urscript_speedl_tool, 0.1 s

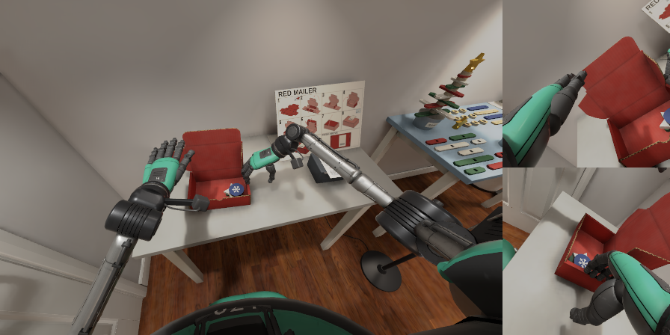R 32 525 404, -2 100 -5, -100 -3 -4, 65, tips 15 6 124, 21 87 125, 4 86 125, -13 87 122, -27 88 110. L -195 403 318, -6 88 47, 11 48 -87, 29, tips 56 -104 74, 27 -144 97, 4 -153 102, -18 -145 97, -40 -123 85. Base. Head -8 46. Camera 605, 0 75 66, 100 -1 0

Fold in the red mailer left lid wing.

speedl(in_tool([0.000, 0.000, 0.000, 0.00, 0.00, 0.00]), a=5) # right
rq_move(76) # right
set_thumb([0.000, 0.000, 0.000]) # right
set_index([0.013, -0.011, -0.002]) # right
set_middle([0.000, 0.000, 0.000]) # right
set_ring([0.000, 0.000, 0.000]) # right
set_little([0.000, 0.000, 0.000]) # right
speedl(in_tool([0.177, -0.148, 0.001, 0.00, 0.00, 0.00]), a=5) # left
rq_move(177) # left
set_thumb([0.000, 0.000, 0.000]) # left
set_index([0.000, 0.000, 0.000]) # left
set_middle([0.000, 0.000, 0.000]) # left
set_ring([0.000, 0.000, 0.000]) # left
set_little([0.000, 0.000, 0.000]) # left
set_base([0.000, 0.000, 0.00])
set_head([0.00, 0.00])
